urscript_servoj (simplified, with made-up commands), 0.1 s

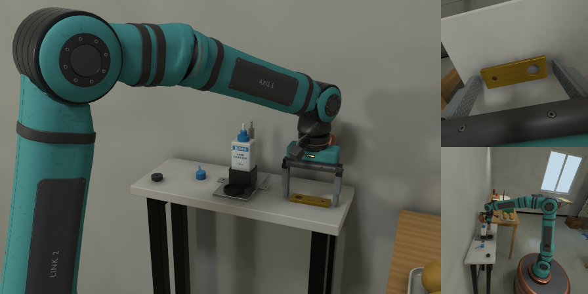R joints 36 8 103 0 68 -29, 596 -386 18, 0 0 -100, 12 99 0, 104. Camera -397 -452 506, 90 25 -35, 27 -96 -1
servoj([0.6257, 0.1419, 1.8022, 0.0044, 1.1912, -0.5038])
rq_move(14)

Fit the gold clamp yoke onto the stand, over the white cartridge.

servoj([0.6253, 0.1436, 1.8079, 0.0046, 1.1839, -0.5036])
